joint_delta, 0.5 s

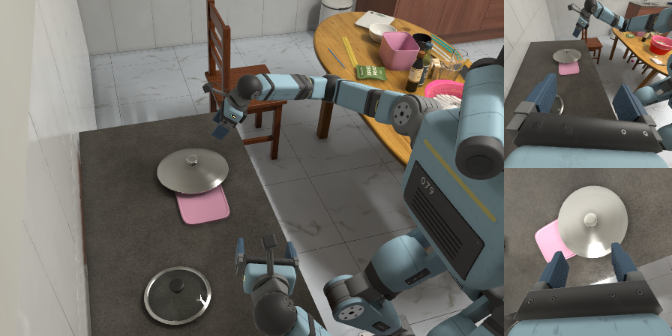R joints 20 68 -5 112 -122 85 38, 562 -557 203, 52 -10 -85, -28 -96 -6, 71. L joints 54 14 -27 91 -74 82 -51, 612 44 342, -21 -95 -21, -96 24 -13, 94. Torso joints 237. Camera 842 612 1141, -24 -69 -68, -96 29 4

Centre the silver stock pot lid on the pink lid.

R656388357305448571487500 L499500500501500500500500
